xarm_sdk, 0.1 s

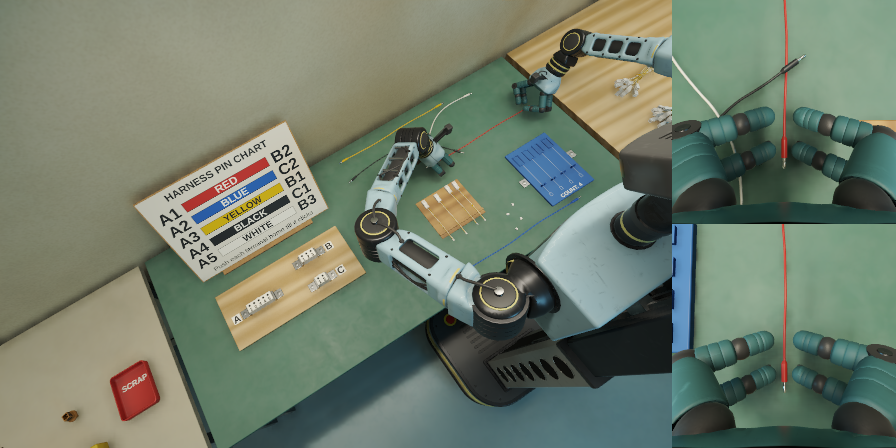R 512 -338 17, 1 53 -85, 100 -1 0, 14, tips 19 -15 109, 19 15 109, -19 15 109, -19 -15 109. L 515 -28 18, -1 -53 -85, -100 1 0, 14, tips 19 15 109, 19 -15 109, -19 -15 109, -19 15 109. Base. Camera 66 473 1056, 39 -11 -92, -52 -85 -12
right.set_servo_cartesian([511.8, -338.3, 17.4, -180.0, -31.9, 89.4])
right.set_gripper_position(109)
right.move_thumb(18.6, -15.4, 109.3)
right.move_index(18.6, 15.1, 109.3)
right.move_middle(-18.6, 15.1, 109.3)
right.move_ring(-18.6, -15.2, 109.5)
left.set_servo_cartesian([514.6, -28.1, 17.7, 180.0, -31.9, -90.7])
left.set_gripper_position(104)
left.move_thumb(18.6, 14.8, 109.0)
left.move_index(18.6, -15.1, 109.0)
left.move_middle(-18.6, -15.1, 109.0)
left.move_ring(-18.6, 15.0, 109.2)
base.move(0.0, 0.0, 0.0)

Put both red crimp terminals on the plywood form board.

right.set_servo_cartesian([511.7, -337.6, 9.8, -180.0, -31.9, 89.4])
right.set_gripper_position(106)
right.move_thumb(18.6, -15.7, 108.8)
right.move_index(18.6, 14.8, 109.3)
right.move_middle(-18.6, 14.8, 109.3)
right.move_ring(-18.6, -15.4, 109.0)
left.set_servo_cartesian([515.2, -28.1, 10.0, 180.0, -31.9, -90.7])
left.move_thumb(18.6, 14.7, 109.0)
left.move_index(18.6, -14.7, 109.4)
left.move_middle(-18.6, -14.7, 109.3)
left.move_ring(-18.6, 15.2, 109.4)
base.move(-0.1, -0.1, 0.0)
